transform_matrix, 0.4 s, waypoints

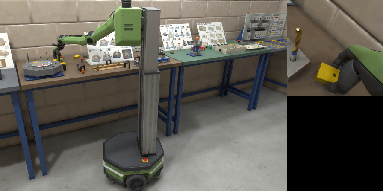R 630 -542 881, 2 1 -100, 57 -82 0, 36, tips 15 22 124, 24 71 125, 6 74 125, -10 40 64. Base. Camera 203 1627 1472, -16 -90 -41, -99 16 3
matrix: 0.823 0.568 0.020 0.630 0.568 -0.823 0.013 -0.542 0.024 0.000 -1.000 0.881; gripper: 0.036; thumb: 0.015 0.022 0.124; index: 0.024 0.071 0.125; middle: 0.006 0.074 0.125; ring: -0.010 0.040 0.064
base: 0.000 0.000 0.000

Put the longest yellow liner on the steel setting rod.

matrix: 0.829 0.560 0.010 0.627 0.560 -0.829 0.001 -0.544 0.009 0.005 -1.000 0.903; gripper: 0.020; thumb: 0.018 0.049 0.116; index: 0.022 0.056 0.121; middle: 0.006 0.060 0.121; ring: -0.010 0.040 0.060
